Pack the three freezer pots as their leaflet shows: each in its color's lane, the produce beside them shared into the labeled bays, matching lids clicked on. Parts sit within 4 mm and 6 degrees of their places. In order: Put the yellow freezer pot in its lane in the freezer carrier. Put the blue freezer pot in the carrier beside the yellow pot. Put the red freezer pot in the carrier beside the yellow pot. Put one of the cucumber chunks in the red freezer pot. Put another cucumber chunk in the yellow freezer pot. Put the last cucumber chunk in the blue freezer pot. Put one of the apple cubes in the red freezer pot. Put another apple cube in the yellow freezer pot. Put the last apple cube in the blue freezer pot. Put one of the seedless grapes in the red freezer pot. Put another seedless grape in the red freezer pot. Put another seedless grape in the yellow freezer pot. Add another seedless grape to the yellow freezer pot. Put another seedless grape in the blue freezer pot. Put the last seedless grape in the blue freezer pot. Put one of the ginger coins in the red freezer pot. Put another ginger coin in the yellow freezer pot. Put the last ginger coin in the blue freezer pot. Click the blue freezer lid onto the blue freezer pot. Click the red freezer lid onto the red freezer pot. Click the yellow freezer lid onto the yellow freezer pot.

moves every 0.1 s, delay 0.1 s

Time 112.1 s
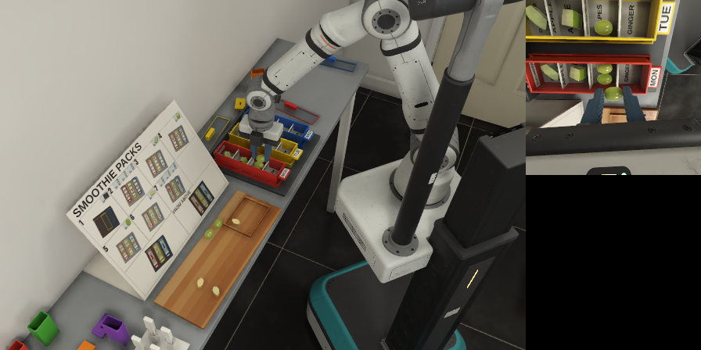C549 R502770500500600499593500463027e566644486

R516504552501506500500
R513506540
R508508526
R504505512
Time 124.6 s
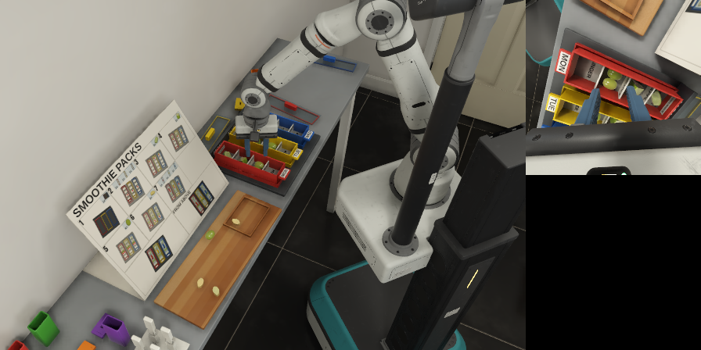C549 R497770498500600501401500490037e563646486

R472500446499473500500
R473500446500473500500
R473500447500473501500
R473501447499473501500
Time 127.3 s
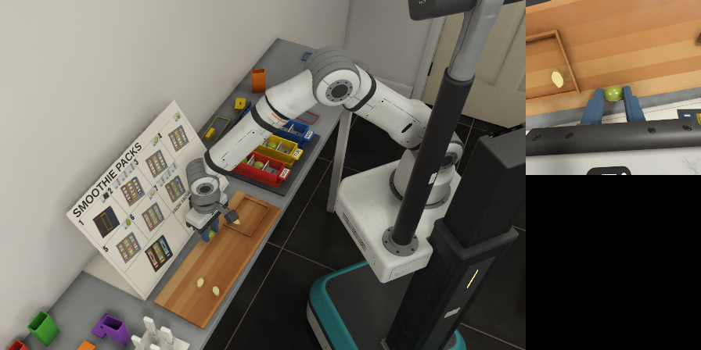C549 R468785442500600500443500418027e537667459

R502482502
R506475511500502500500
R510475521500505500500
R517477533500510500500
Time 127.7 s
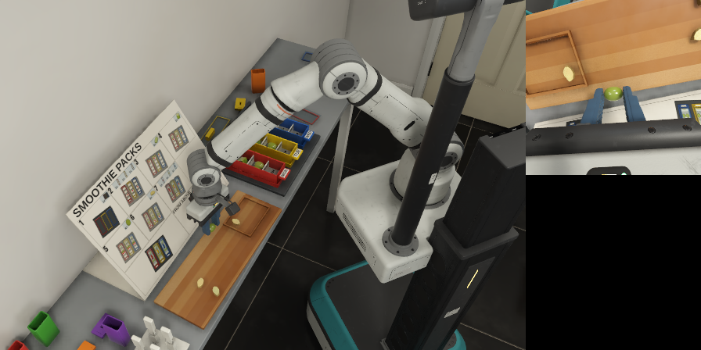C549 R469778445500600500442500419027e540663460

R522481542500516500500
R525486548500520500500
R525490550500522500500
R525493550500523500500
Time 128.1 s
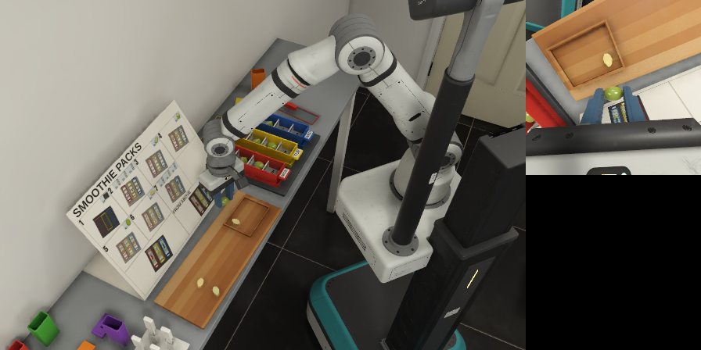C549 R478771462499600500425500434027e549654469

R526495550500524499500
R526497550500524499500
R526499551501523499500
R526500551501523500500
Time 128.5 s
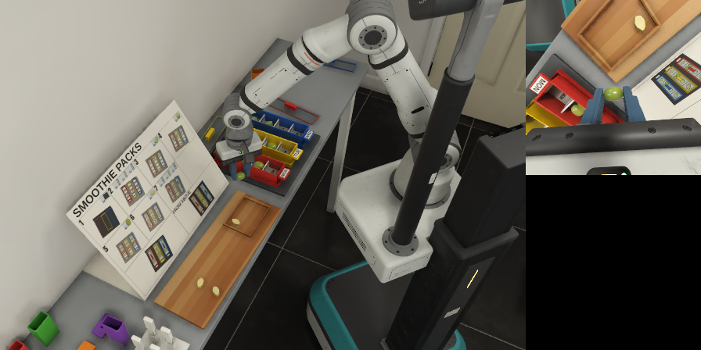C549 R488769483500600499407500463027e557649478

R526500551501523500500
R526500550500523500500
R526500550500523499500
R526500550500523499500
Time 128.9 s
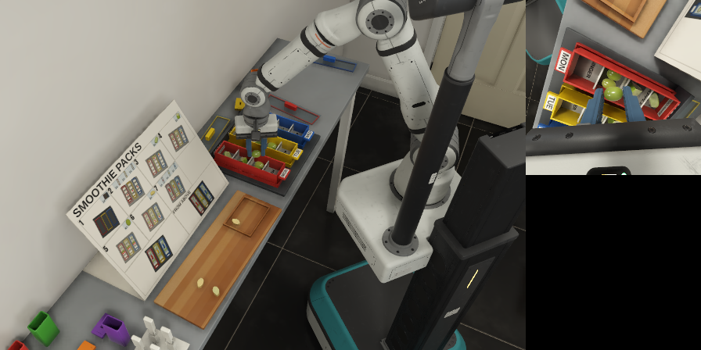C549 R499770503500600500400499495027e563646487

R526500551501523500500
R526500551501523500500
R526500550501523500500
R525502549500519499500
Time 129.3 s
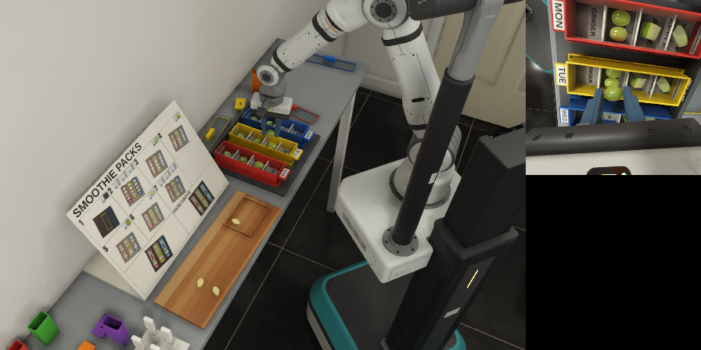C549 R509770524500600500404500527027e568644495

R523504546500514499500
R518507536501508500500
R512508523501504500500
R506505511
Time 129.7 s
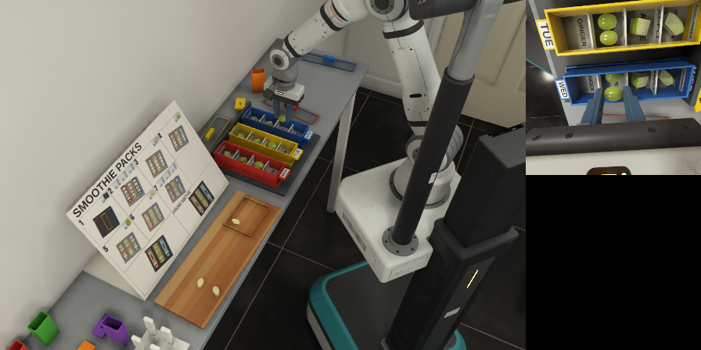C549 R518772541500600500410500544027e571645503

hold
hold
hold
hold
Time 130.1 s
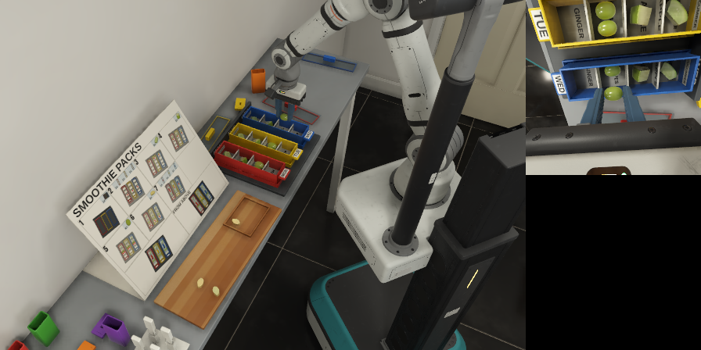C549 R519772543500600500410500545027e571646505

hold
R500506500
R500513500
R500517500
R500515500500500500503
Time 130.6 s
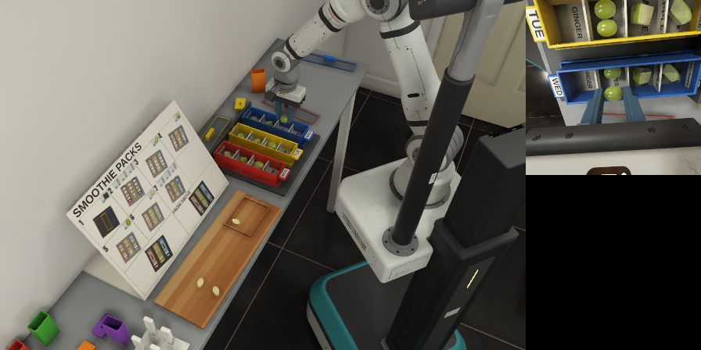C549 R519776543500600500410500544027e569647506

R500510500
R500505500
hold
hold
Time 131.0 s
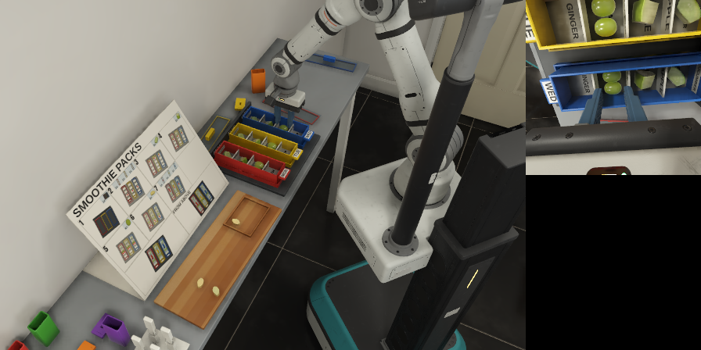C549 R519780543500600500410500544030e567649508

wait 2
R500495500
R501489500
R500484500
R499482498500500500496
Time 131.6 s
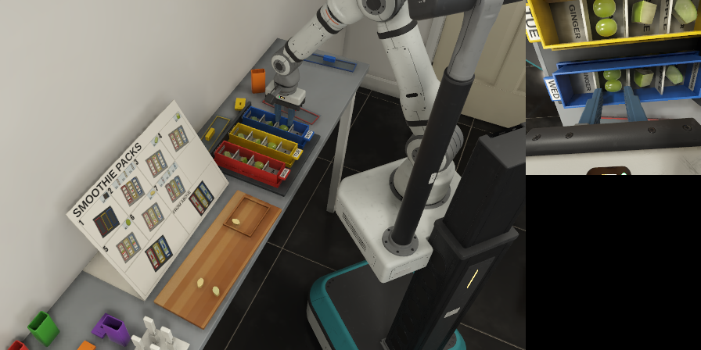C549 R519777543500600500410500544030e568648507

R495484489
R491487476500499500500
R485492462
R481495453500498500500
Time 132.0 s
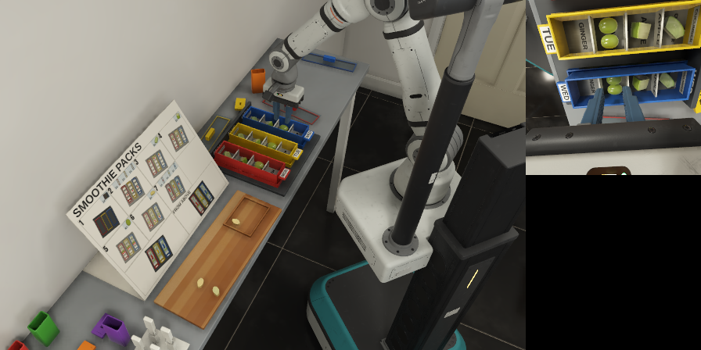C549 R516771536500600500410500544026e571645502

R478498449500498500500
R478499448500497500500
R478500447499497500500
R479500447499497500500
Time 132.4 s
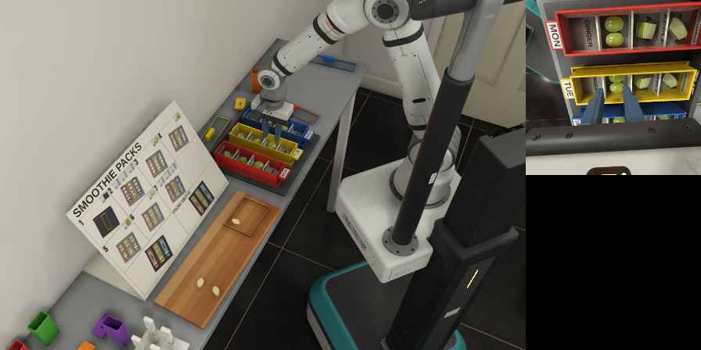C549 R508770516500600501409500541026e569644493

R479500448499497500500
R478500448499496500500
R478500448499496501500
R478500448500497500500
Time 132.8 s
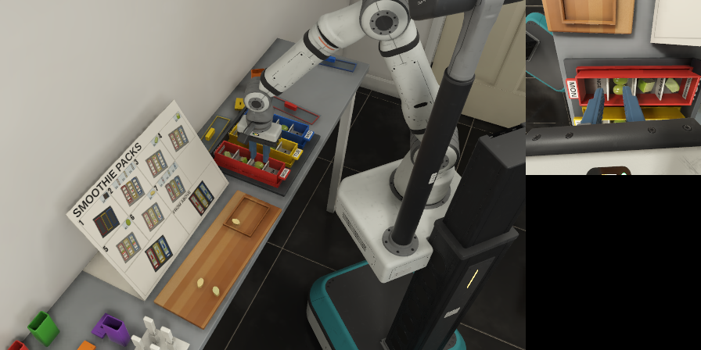C549 R499770494500600500407500536026e564645485

R479499448500497500500
R478500447499497500500
R479500448499496501500
R479500448499496500500
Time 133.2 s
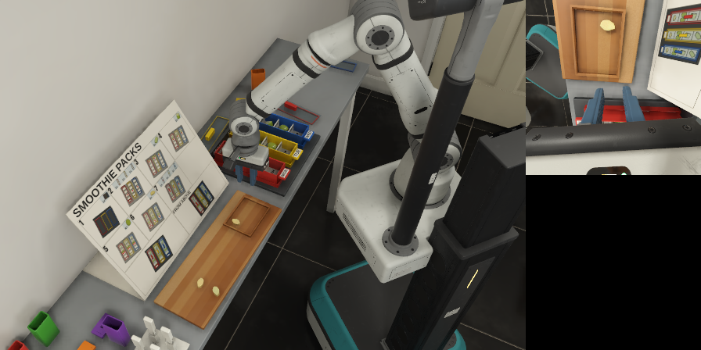C549 R490770473500600501405500532026e559647476

R478499448500497500500
R478500448500497500500
R478500448499497501500
R479500448499497500500
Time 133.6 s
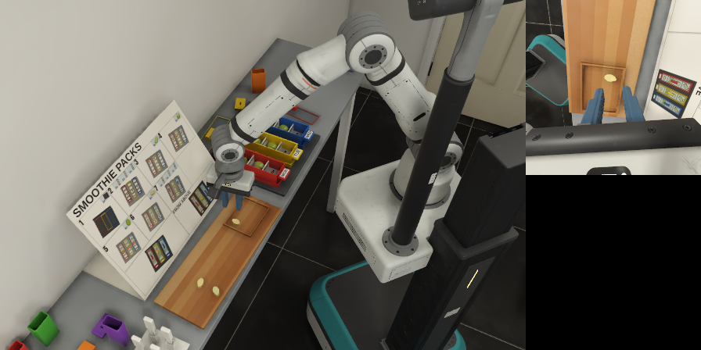C549 R481770452500600501404500528026e553652466

R478500448499497500500
R479502448500496500500
R479504448500496500500
R479506449499497500500
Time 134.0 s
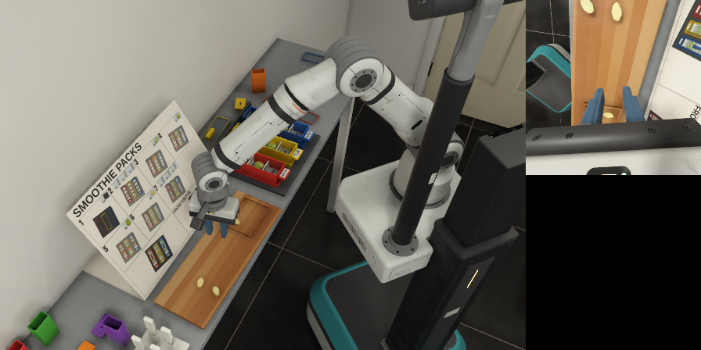C549 R473770430500600501403500523026e547658456

R479511451499498501500
R481515455
R487517467500499500500
R492516481
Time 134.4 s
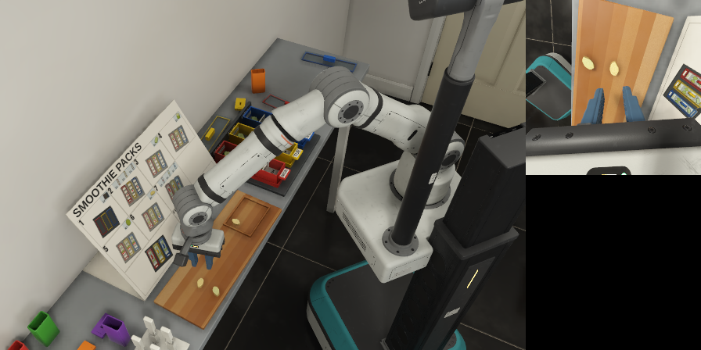C549 R465775411500600501402500521026e540669445

R497510493
hold
hold
hold
R500504500
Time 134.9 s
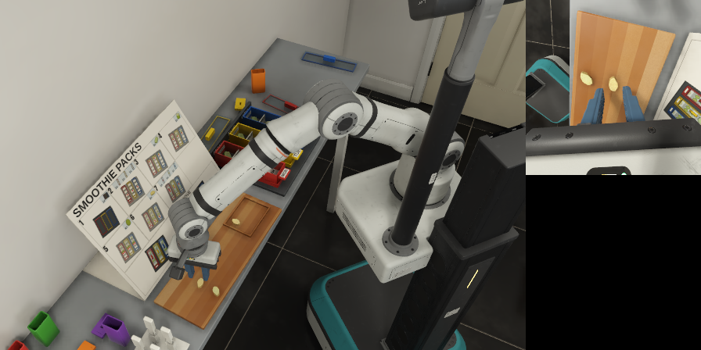C549 R464779408500600501402500520026e537674442

R500508500500499500500
R500514500
R499517500
R500516500
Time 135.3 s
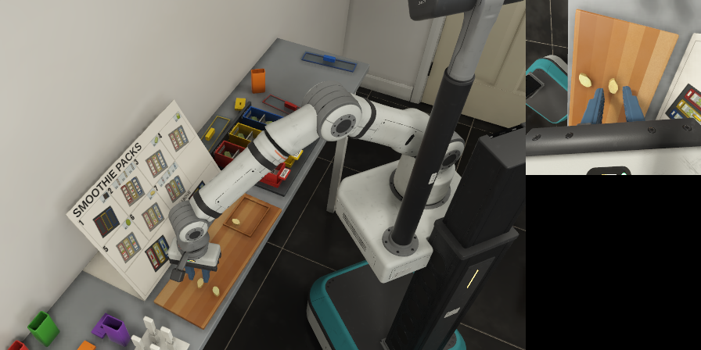C549 R464782408500600501402500519026e536675442

R500512500500500500488
R500506500
R500503500
hold
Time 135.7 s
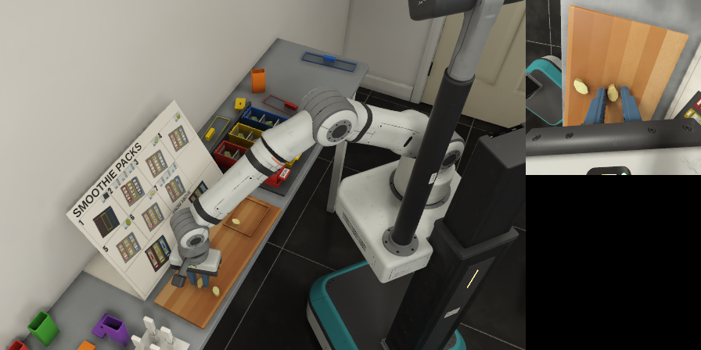C549 R464787408500600501402500519016e535678441

hold
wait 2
R501491501
R502481502500501500500
R505473509499505501500
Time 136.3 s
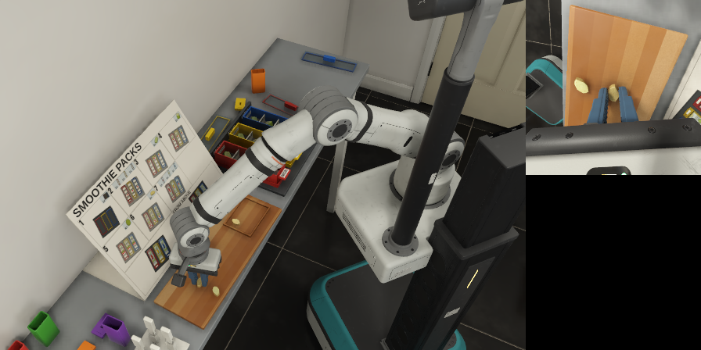C549 R464785408500600501402500519015e535677441

R509473516500511500500
R511476522500519500500
R513481524500525500500
R515485528500532500500
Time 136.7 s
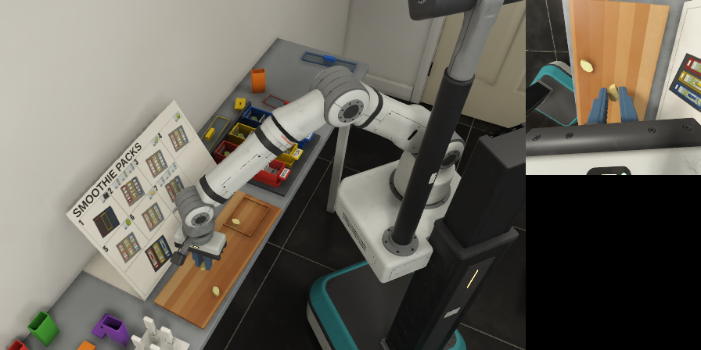C549 R467775415500600500407500538015e540669445

R515486531500537499500
R517488532500540499500
R517491533500540499500
R518493533500540500500
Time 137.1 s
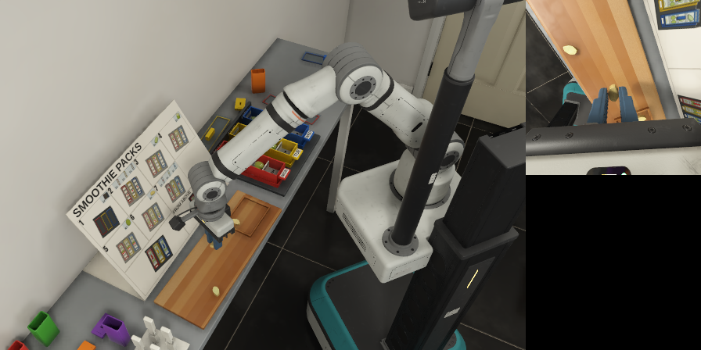C549 R474770427500600500439500579015e546660453

R517494533500541500500
R518495533500541500500
R518496534500541499500
R518497534500540499500
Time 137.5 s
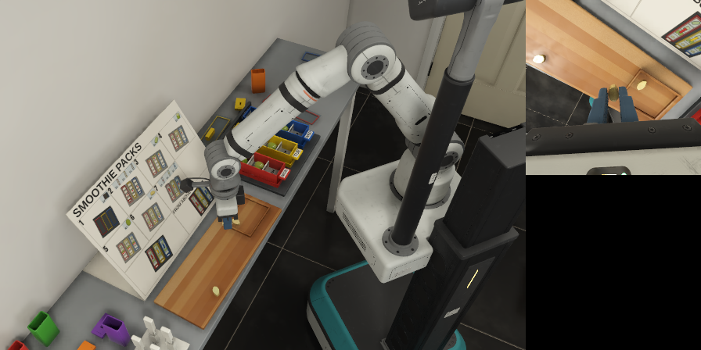C549 R481767441500600500491500600015e552653460

R517498534500540499500
R518499533501541500500
R518500534501541500500
R518499534500541500500
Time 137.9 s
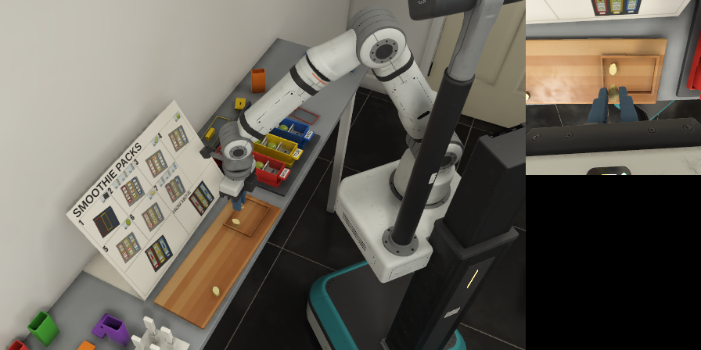C549 R488767454500600500547500588015e558649466

R517500534500540499500
R518500533500540499500
R518500533500541500500
R518500534500541500500
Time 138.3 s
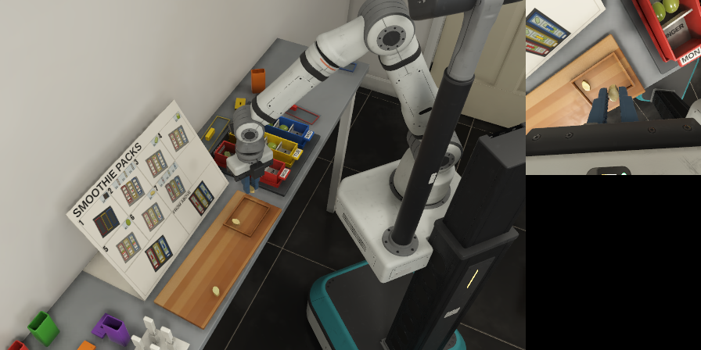C549 R495767468500600500587500549015e563645472

R517501534500540500500
R517503533500539499500
R517505533501538500500
R519508535501535500500
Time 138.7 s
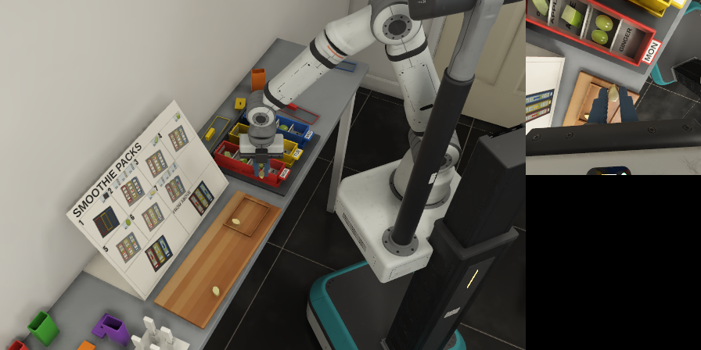C549 R502768482500600499600500494015e568643478

R519512535500530500500
R515514528500520499500
R509515519500509500500
R504510509501503500500
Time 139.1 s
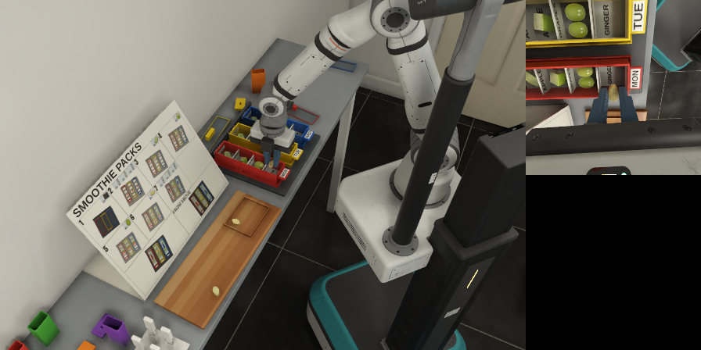C549 R509772495500600499591500459015e569643483

hold
hold
hold
R500505500
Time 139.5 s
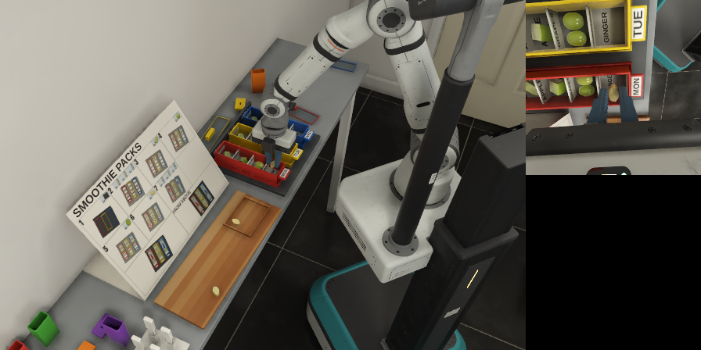C549 R510774496500600500591500458015e568643485

R499511500
R499519500
R499524500
R500522500
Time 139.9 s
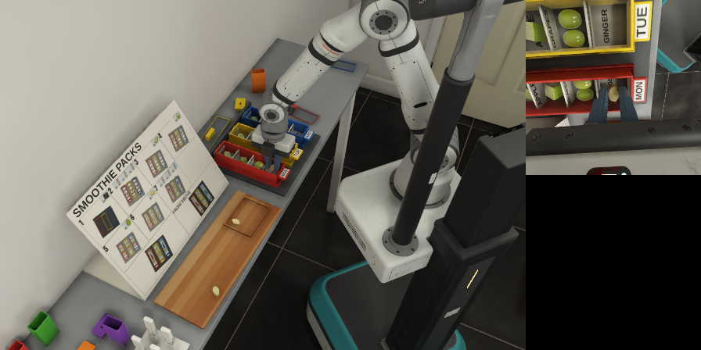C549 R509780496500600500591500458015e564645485

R500516500500500500503
R501508500
R500503500
R500501500
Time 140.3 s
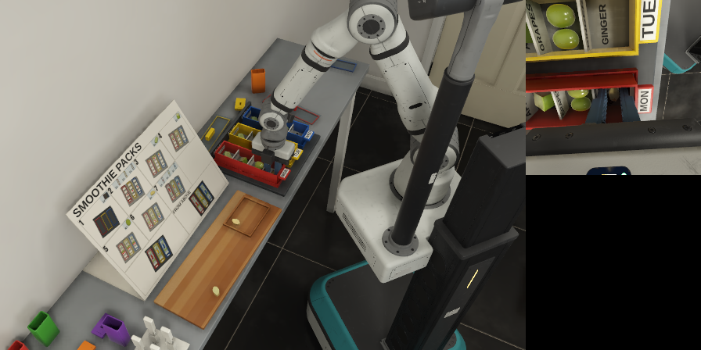C549 R509785496500600500591500458018e559648486

hold
hold
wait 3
R500489500
R500478500
